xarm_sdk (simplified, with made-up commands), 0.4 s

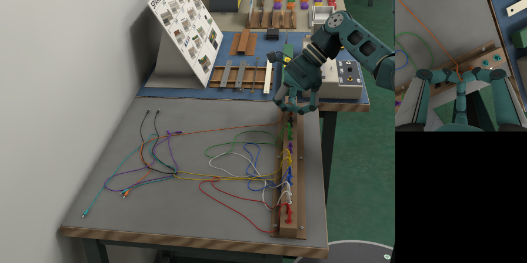R 256 -112 40, 21 -11 -97, -82 -56 -11, 0, tips 0 -8 136, 9 5 135, -5 3 135. Base. Camera 289 978 677, 16 -83 -54, -99 -16 -6
arm.set_servo_cartesian([255.7, -112.4, 40.2, -173.3, -12.0, -57.3])
arm.set_gripper_position(0)
arm.move_thumb(0.0, -8.4, 135.6)
arm.move_index(8.9, 5.1, 135.3)
arm.move_middle(-5.4, 3.1, 135.4)
base.move(0.0, 0.0, 0.0)

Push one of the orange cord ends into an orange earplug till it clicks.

arm.set_servo_cartesian([255.8, -111.7, 32.3, -173.4, -11.6, -57.2])
arm.set_gripper_position(19)
arm.move_thumb(0.0, 4.9, 125.3)
arm.move_index(-11.1, -1.9, 120.5)
arm.move_middle(13.6, -5.9, 114.6)
base.move(-0.1, 0.0, 0.0)
